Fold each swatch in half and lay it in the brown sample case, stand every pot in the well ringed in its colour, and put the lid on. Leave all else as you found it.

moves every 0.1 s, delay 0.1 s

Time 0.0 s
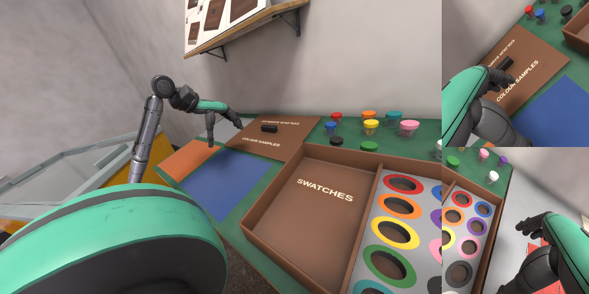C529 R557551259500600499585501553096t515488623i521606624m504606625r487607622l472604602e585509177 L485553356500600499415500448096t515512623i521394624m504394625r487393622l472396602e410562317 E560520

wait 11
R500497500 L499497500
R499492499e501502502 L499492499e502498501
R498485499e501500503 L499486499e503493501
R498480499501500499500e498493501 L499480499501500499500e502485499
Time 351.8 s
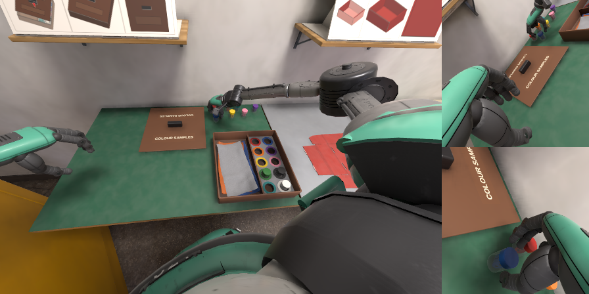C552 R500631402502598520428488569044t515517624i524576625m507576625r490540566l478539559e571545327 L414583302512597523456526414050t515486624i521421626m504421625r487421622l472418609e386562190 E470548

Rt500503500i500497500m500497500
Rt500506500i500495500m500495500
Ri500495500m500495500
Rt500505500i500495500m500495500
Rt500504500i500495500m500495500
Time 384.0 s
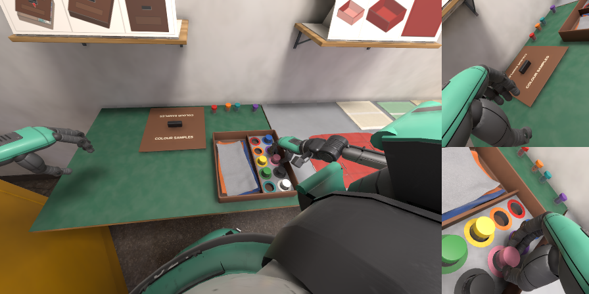C552 R565629336498600505451495587024t515527624i523567625m506565626r490543556l478542551e621541252 L414583302512597523456526414050t515486624i521421626m504421625r487421622l472418609e386562190 E470548

Rt500499500i500502500m500502500
Rt500499500i500503500m500503500
Rt500498500i500503500m500503500
Rt500496500i500504500m500504500
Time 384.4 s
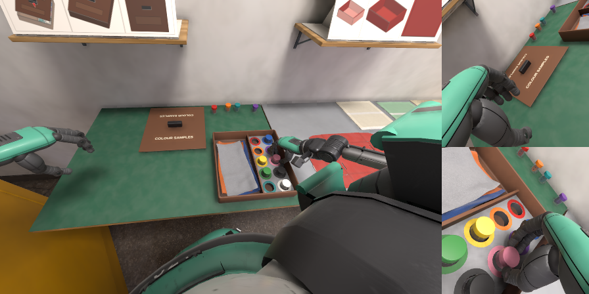C552 R565629336498600505451495587029t515525625i524569625m506567626r490543556l478542551e621541252 L414583302512597523456526414050t515486624i521421626m504421625r487421622l472418609e386562190 E470548

Rt500497500i500501500m500504500r500499504l501498502
Rl501498503
Rm500501499r500498507l501498506
hold
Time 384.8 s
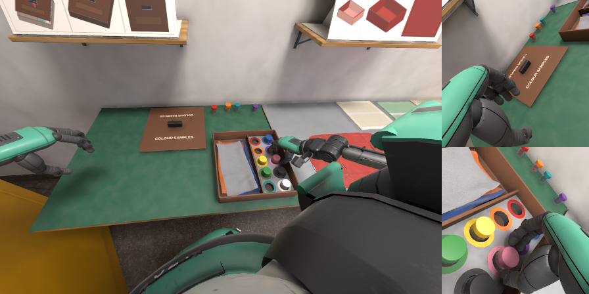C552 R565629336498600505451495587035t515521625i524572625m506572626r490542559l479540554e621541252 L414583302512597523456526414050t515486624i521421626m504421625r487421622l472418609e386562190 E470548

Rr500500503
Rr500500502l500500502
Rt500501500r500500502l500500502
hold
R500495500r500500502
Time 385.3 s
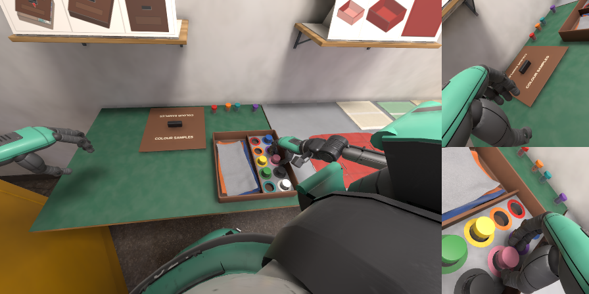C552 R565629336498600505451495587035t515522625i524571625m506572625r490541565l479539559e621541252 L414583302512597523456526414050t515486624i521421626m504421625r487421622l472418609e386562190 E470548

R500487500
R499480501
R496478504
R491478510
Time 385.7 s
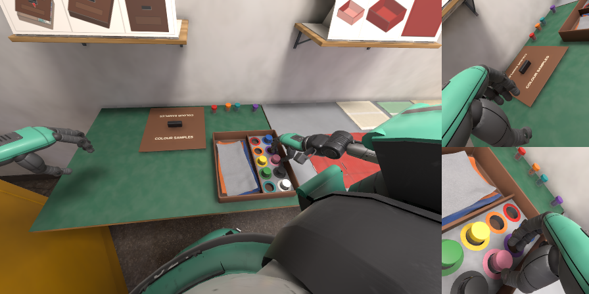C552 R565623336498600505452495587035t515522625i524571625m506572625r490541566l479539559e621539252 L414583302512597523456526414050t515486624i521421626m504421625r487421622l472418609e386562190 E470548

R486480517501499500500
R482483523
R480488525501499500500e500508528
R479492526t500499500i500501500e498510533
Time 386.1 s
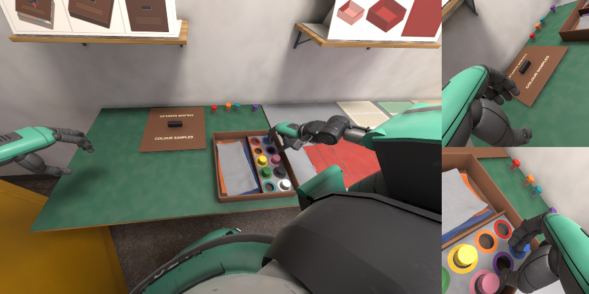C552 R559616343499600506451494587034t515522625i524571625m506572625r490541566l479539559e621538257 L414583302512597523456526414050t515486624i521421626m504421625r487421622l472418609e386562190 E470548

R477494528501499499500e497508538
R475494530m500501500e494502542
R473495532501498500500t500499500i500501500e491501544
R471495535t500499500i500501500m500502500
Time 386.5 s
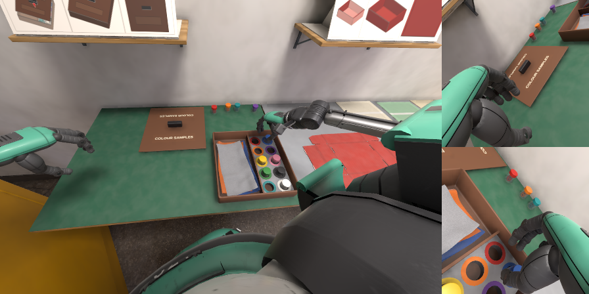C552 R549614355499600507449494586036t515521625i524572625m506572625r490541566l479539559e620541272 L414583302512597523456526414050t515486624i521421626m504421625r487421622l472418609e386562190 E470548

R470496536501499500500i500501500m500501500
R470496537501499499500t501498500i500501500m500501500
R469497537501498500500i500501500
R469498537501498500500i500501500m500501500
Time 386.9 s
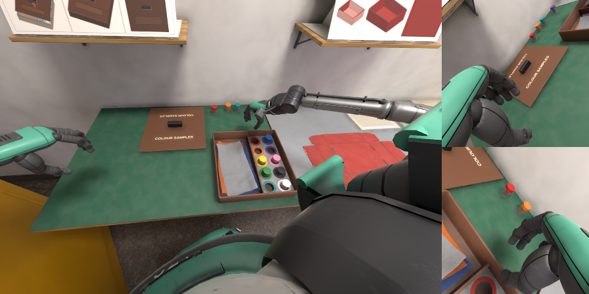C552 R535612372500600507447494585039t515520625i524574625m506574625r490541566l479539559e610537297 L414583302512597523456526414050t515486624i521421626m504421625r487421622l472418609e386562190 E470548

R469499537t500499500i500501500
R469499537502499500500t500499500i500501500m500501500
R469500537i500501500m500501500e466490535
R470501536501499500500t500499500i500501500m500501500e461490534
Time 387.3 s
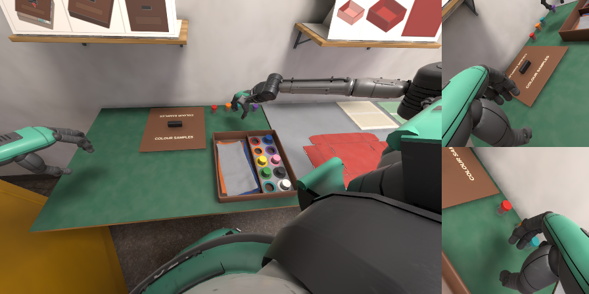C552 R524612385500600508445493584041t515519625i524575625m506575625r490541566l479539559e601534310 L414583302512597523456526414050t515486624i521421626m504421625r487421622l472418609e386562190 E470548

R470500537501498500500t500499500i500501500m500501500
R471501534
R473503532502499500500
R476504530
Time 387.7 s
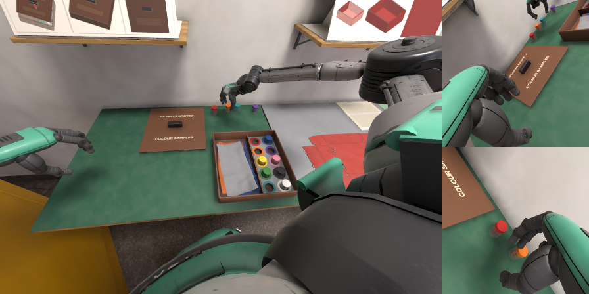C552 R512613400500600509444493582043t515518625i524576625m506576625r490541566l479539559e584532322 L414584302512597523456526414050t515486624i521421626m504421625r487421622l472418609e386562190 E470548

R478504528501499500500
R481504525501499499500
R483506521501499499500e470506509
R485509518501499500500e472508507
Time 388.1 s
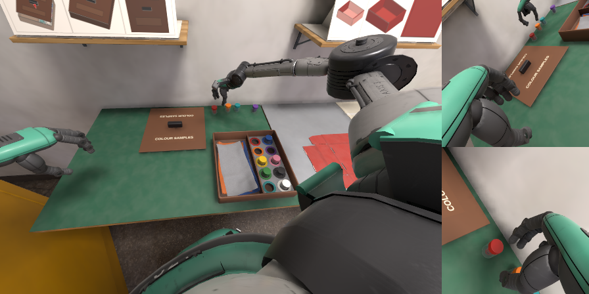C552 R503615411501600510443492582043t515518625i524576625m506576625r490541566l479539559e570534329 L414583302512597523456526414050t515486624i521421626m504421625r487421622l472418609e386562190 E470548

R488514516501499500500
R490518513
R492520511
R494516508
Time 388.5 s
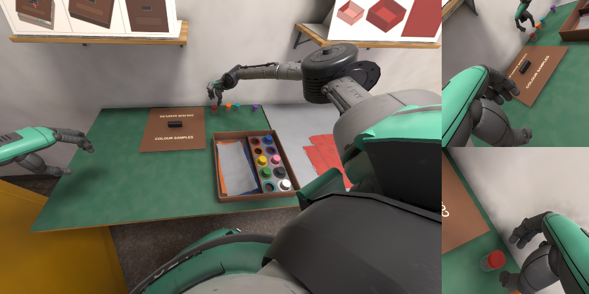C552 R498622418501599510442492581043t515518625i524576625m506576625r490541566l479539559e557541331 L414583302512597523456526414050t515486624i521421626m504421625r487421622l472418609e386562190 E470548

R497508504
hold
hold
hold
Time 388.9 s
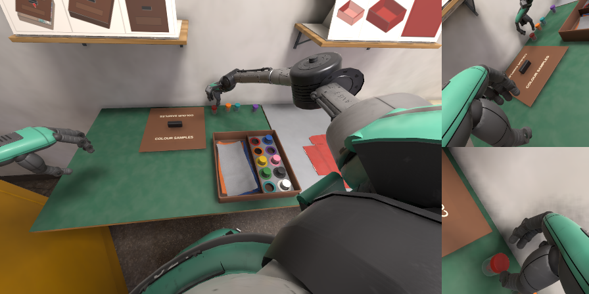C552 R497624419501599511442492581043t515518625i524576625m506576625r490541566l479539559e554543331 L414583302512597523456526414050t515486624i521421626m504421625r487421622l472418609e386562190 E470548

R501504500
R501508501
R501512500
R500513500
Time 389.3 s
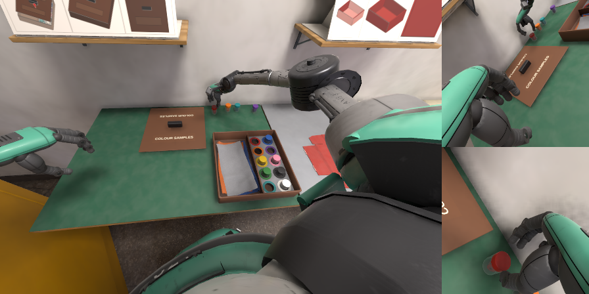C552 R497627419501599511442492581043t515518625i524576625m506576625r490541566l479539559e553545331 L414583302512597523456526414050t515486624i521421626m504421625r487421622l472418609e386562190 E470548

R500512500
R500510500
R500505500
hold
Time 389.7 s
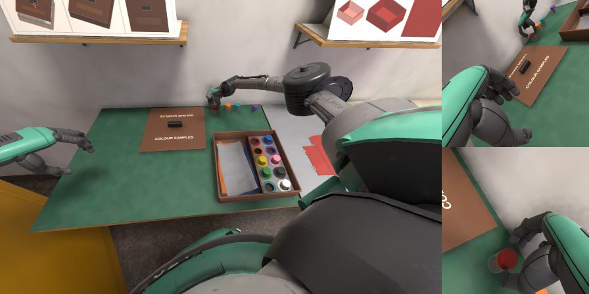C552 R497631419501599511442492581043t515518625i524576625m506576625r490541566l479539559e552549330 L414583302512597523456526414050t515486624i521421626m504421625r487421622l472418609e386562190 E470548

hold
Rt500503500i500497500m500497500
Rt500506500i500495500m500495500
Ri500495500
Rt500505500i500495500m500495500
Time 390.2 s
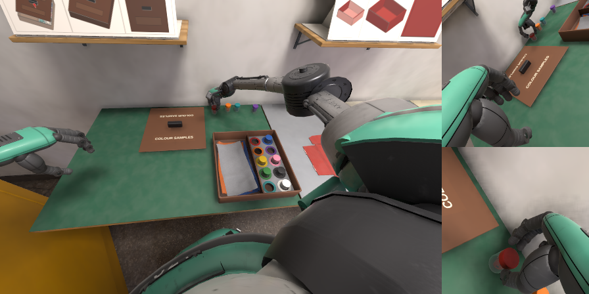C552 R497631419501599511442491581035t515522625i524572625m506572625r490541566l479539559e552549330 L414583302512597523456526414050t515486624i521421626m504421625r487421622l472418609e386562190 E470548

Rt500504500i500495500m500495500
Rt500504500i500495500m500495500
Rt500505500i500494500m500495500
Rt500500499i500499500m500495500
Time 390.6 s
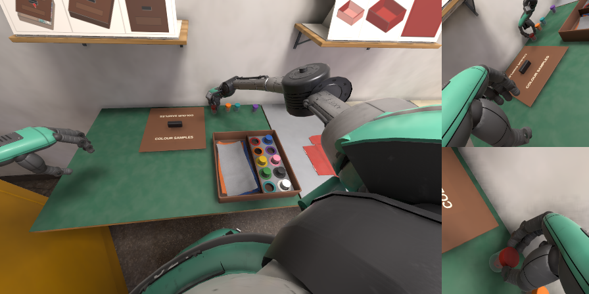C552 R497631419501599511442491581026t515525625i524567626m506567625r490541566l479539559e552549330 L414583302512597523456526414050t515486624i521421626m504421625r487421622l472418609e386562190 E470548

Rt500505499i500498499m500499499r500500499
Rt501510498i499496499m500498499r500500498l500500498
Rt501515497i499494498m500497498r500500497l501500497
Rt501513497m500495498r500500497
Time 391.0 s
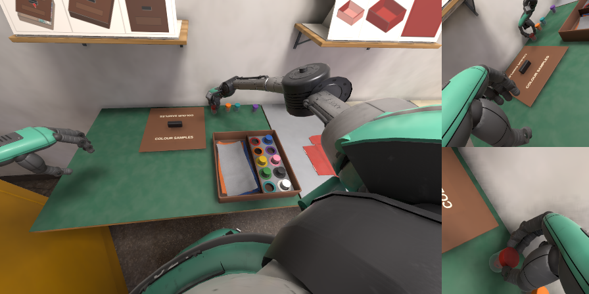C552 R497631419501599511442491581025t515526625i524567626m506566625r490541565l478539558e552549330 L414583302512597523456526414050t515486624i521421626m504421625r487421622l472418609e386562190 E470548

R500500500i499492498m500494498r500500497l501501497
Rr500500497
Rr500500497l500500498
Rr500500497l500500498
hold
R500499500r500501497l500501498
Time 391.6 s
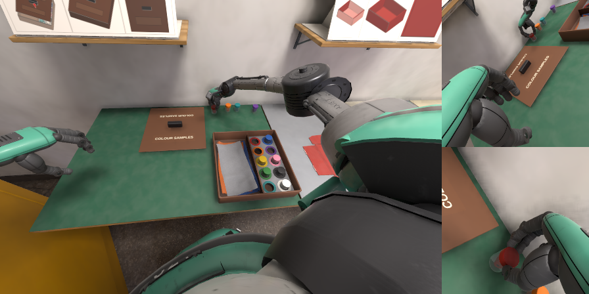C552 R497631419501599511442491581024t515527625i524566625m507566625r490540559l479540554e551549330 L414583302512597523456526414050t515486624i521421626m504421625r487421622l472418609e386562190 E470548

R500492500
R500484500
R500478500t502513497r500501499l500501499
R501476499500499500500
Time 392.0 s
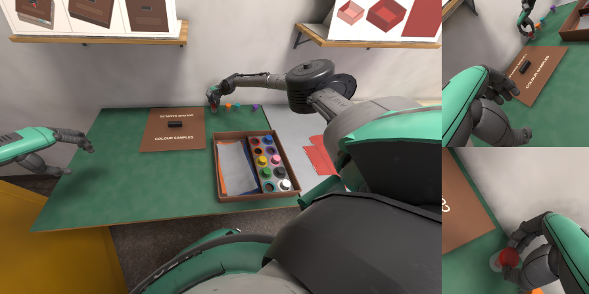C552 R497627419501599511442492581024t515527625i524566625m507566625r490541557l478541552e553547331 L414583302512597523456526414050t515486624i521421626m504421625r487421622l472418609e386562190 E470548

R503474496500497500500e515481501
R506473493500495500500r499501499
R511474488500494500500
R515476483500493500500
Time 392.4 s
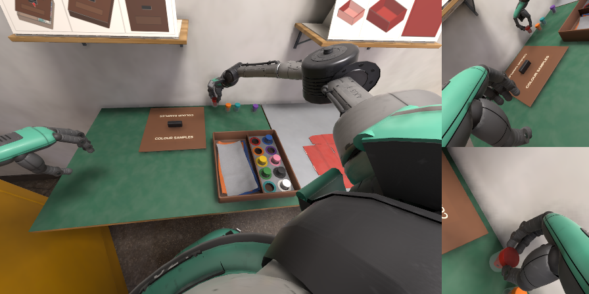C552 R499617417500599511438491578024t515527625i524566625m507566625r490542556l478542551e559539331 L414583302512597523456526414050t515486624i521421626m504421625r487421622l472418609e386562190 E470548

R519482479500492500500
R520488477500491500500
R523492474499490500500
R525494472499489500500
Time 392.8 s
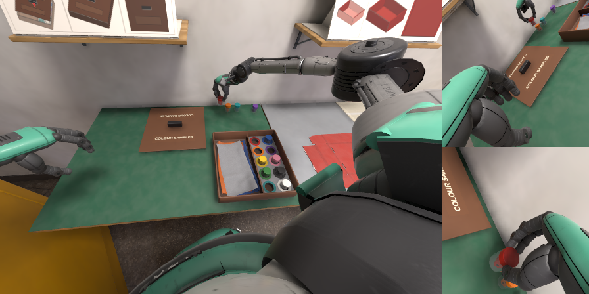C552 R506610409499599512429491570024t515527625i524566625m507566625r490543556l478542551e573535328 L414583302512597523456526414050t515486624i521421626m504421625r487421622l472418609e386562190 E470548

R528494469500489500500e538497480
R529496467500489500500
R529497467499489500500
R529500467499489500500
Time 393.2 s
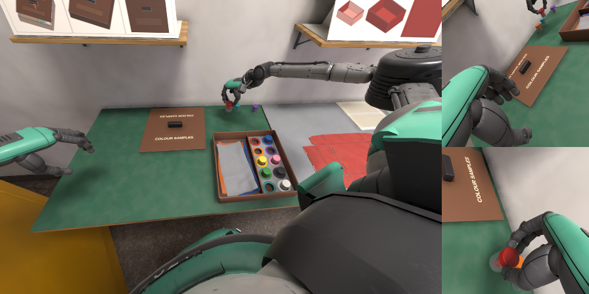C552 R517608396497599512420491559024t515527625i524566625m507566625r490543556l478542551e589534320 L414583302512597523456526414050t515486624i521421626m504421625r487421622l472418609e386562190 E470548

R530500466499489500500
R531502465499489500500
R532503464499489500500
R532504464499489500500
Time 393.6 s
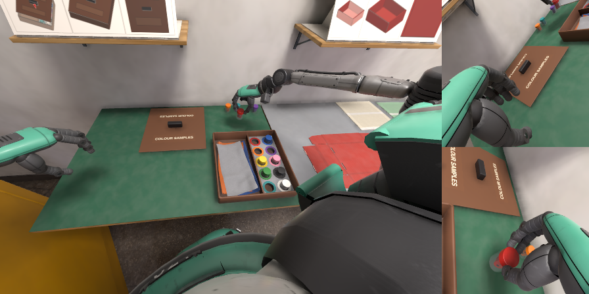C552 R531609380495599511411491544024t515527625i524566625m507566625r490543556l478542551e605536305 L414583302512597523456526414050t515486624i521421626m504421625r487421622l472418609e386562190 E470548

R530504467500489500500
R527505470500490500500
R523506475499491500500e512503477
R519507480499491500500e508504483
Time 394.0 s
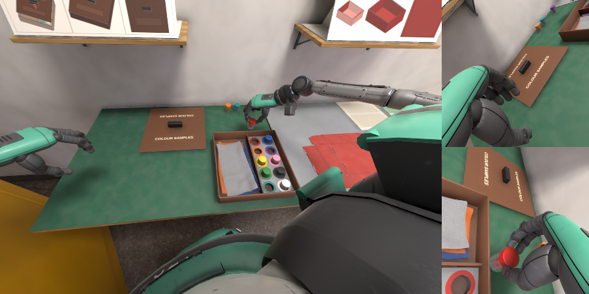C552 R542610368494599510405491531024t515527625i524566625m507566625r490543556l478542551e612536293 L414583302512597523456526414050t515486624i521421626m504421625r487421622l472418609e386562190 E470548

R513508486499492500500e505503490
R509509490500493499500e501502496
R506515493499495499500
R504520496500497500500
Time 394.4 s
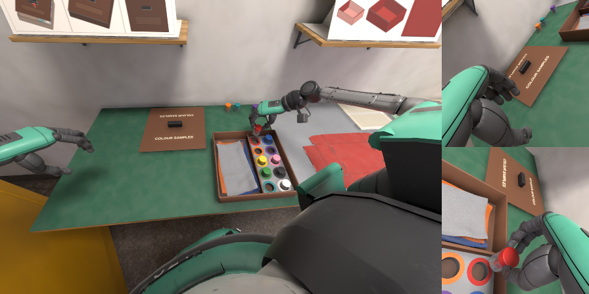C552 R546614363493599509403491522024t515527625i524566625m507566625r490543556l478542551e614537291 L414583302512597523456526414050t515486624i521421626m504421625r487421622l472418609e386562190 E470548

R502524498500498500500
R501523499500498500500
R501514500
hold
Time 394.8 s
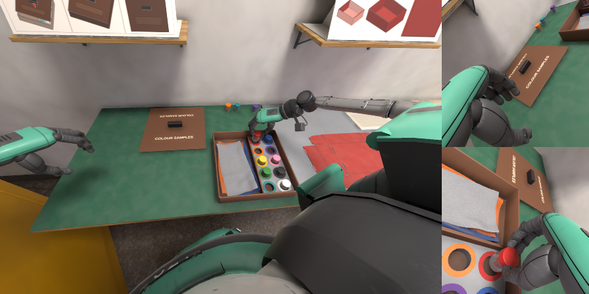C552 R547622362493599508402491519024t515527625i524566625m507566625r490543556l478542551e612537293 L414583302512597523456526414050t515486624i521421626m504421625r487421622l472418609e386562190 E470548

hold
hold
R501501500497500499500
R502502500495500499500
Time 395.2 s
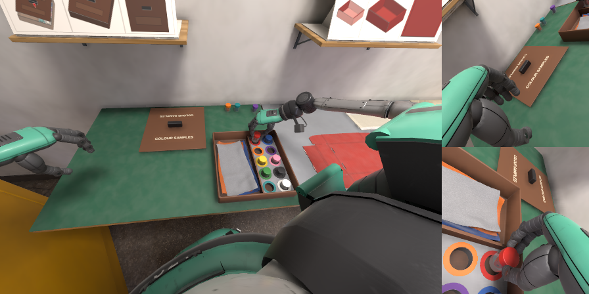C552 R547623362493599508402491519024t515527625i524566625m507566625r490543556l478542551e612537294 L414583302512597523456526414050t515486624i521421626m504421625r487421622l472418609e386562190 E470548

R501503500
R500504500
R500504500
R500504500
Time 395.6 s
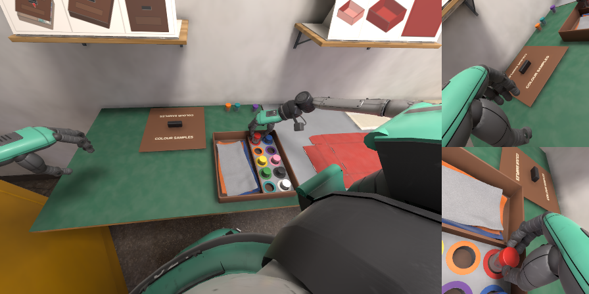C552 R547624362494600504402493519024t515527625i524566625m507566625r490543556l478542551e611537296 L414583302512597523456526414050t515486624i521421626m504421625r487421622l472418609e386562190 E470548

R500505500
R500507500
R500507500
R500507500
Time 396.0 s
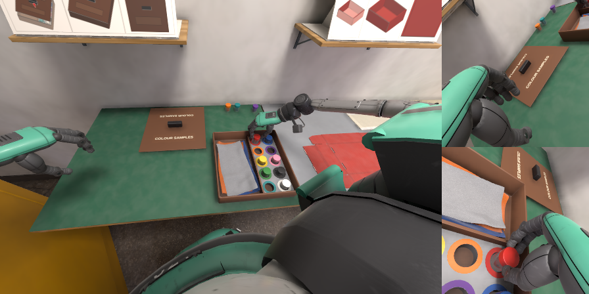C552 R547627362494600504402493520024t515527625i524566625m507566625r490543556l478542551e610537297 L414583302512597523456526414050t515486624i521421626m504421625r487421622l472418609e386562190 E470548

hold
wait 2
Rt501507498i499497499m500498499
Rt499500500i500499500m500499500
Rt500499500i500501500m500501500
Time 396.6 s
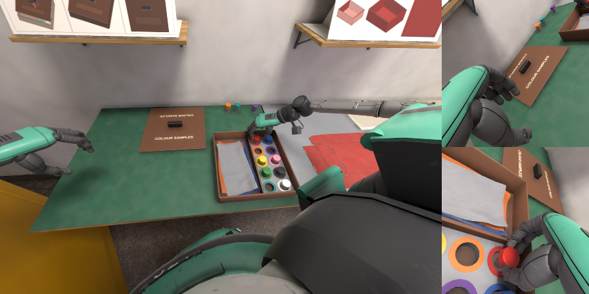C552 R547628362494600504402493520026t515526625i524567625m507566625r490543556l478542551e610537298 L414583302512597523456526414050t515486624i521421626m504421625r487421622l472418609e386562190 E470548

Rt500499500i500502500m500502500
Rt500498500i500503500m500503500
Rt500498500i500503500m500503500
Rt500497500i500503500m500503500r500499501l500499501
